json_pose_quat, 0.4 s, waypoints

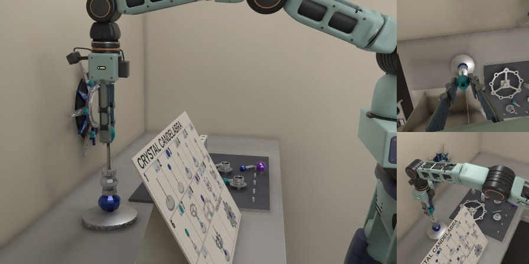R 705 113 1024, 1 0 -100, 16 -99 1, 33. Base. Camera 337 1082 1268, 15 -96 -23, -99 -16 2
{"arm": {"position": [0.705, 0.113, 1.024], "rotation": [0.002, 0.997, 0.082, 0.004], "gripper": 0.033}, "base": [0.000, 0.000, 0.000]}

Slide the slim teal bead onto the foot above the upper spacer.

{"arm": {"position": [0.705, 0.113, 0.979], "rotation": [0.001, 0.997, 0.082, 0.000], "gripper": 0.029}}
